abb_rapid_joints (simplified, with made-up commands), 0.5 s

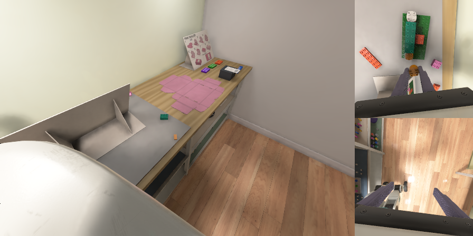R joints 115 79 -87 120 -71 111 -126, 330 -362 307, 0 0 -100, -16 -99 0, 128. L joints 70 130 -104 78 117 -62 -70, 33 730 95, 11 -2 -99, 15 99 0, 30. Torso joints 393. Base. Head 30 46. Camera 140 40 563, 60 35 -72, 50 -87 0
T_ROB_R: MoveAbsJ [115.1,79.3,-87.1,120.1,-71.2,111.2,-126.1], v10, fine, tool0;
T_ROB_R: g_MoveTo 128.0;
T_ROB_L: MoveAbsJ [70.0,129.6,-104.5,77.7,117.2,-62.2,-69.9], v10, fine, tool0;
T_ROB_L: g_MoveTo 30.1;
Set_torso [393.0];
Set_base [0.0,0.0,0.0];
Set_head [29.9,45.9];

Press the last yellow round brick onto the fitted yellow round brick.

T_ROB_L: MoveAbsJ [74.7,133.1,-108.0,76.0,116.5,-64.3,-88.1], v80, fine, tool0;
T_ROB_L: g_MoveTo 0.8;
Set_head [29.8,45.9];
